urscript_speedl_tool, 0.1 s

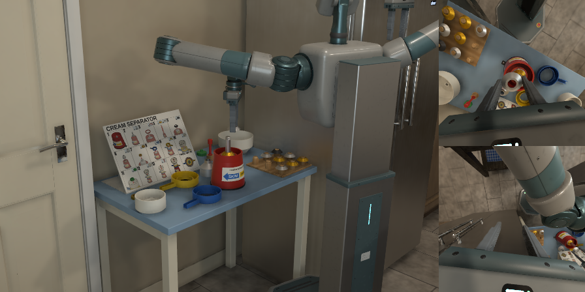R 744 265 2258, 0 100 -1, -86 0 -51, 60. L 64 641 2178, 0 100 0, -17 0 -99, 57. Base. Camera 883, 0 32 95, 100 0 0

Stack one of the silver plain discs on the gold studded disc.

speedl(in_tool([0.004, 0.008, -0.002, 0.00, 0.00, 0.00]), a=5) # right
rq_move(136) # right
speedl(in_tool([-0.036, 0.046, 0.094, 0.00, 0.00, 0.00]), a=5) # left
rq_move(150) # left
set_base([0.000, 0.000, 0.00])
